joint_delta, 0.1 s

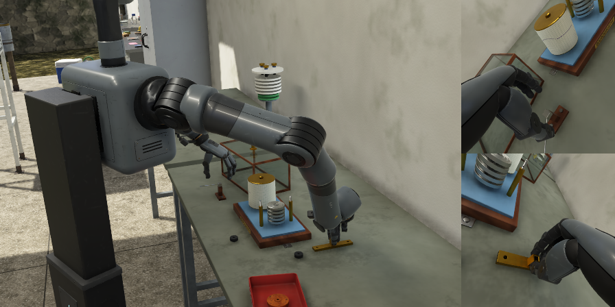R joints 43 71 -95 85 27 11 43, 538 -311 30, 9 9 -99, 74 67 12, 2, tips 16 37 122, 25 61 125, 6 50 122, -13 40 64. L joints 32 66 -58 102 75 -34 -16, 549 224 92, 0 0 -100, -62 78 0, 64, tips 17 -6 124, 27 -87 125, 6 -87 124, -16 -87 121. Torso joints 831. Base. Camera -629 -1216 837, 61 71 -34, 74 -67 -6

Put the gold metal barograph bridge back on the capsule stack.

R512529503550493476510498t502514495i499488496m500497499r500500497 L499501500501500501500500t500500500i500500500r500499500 B500500500
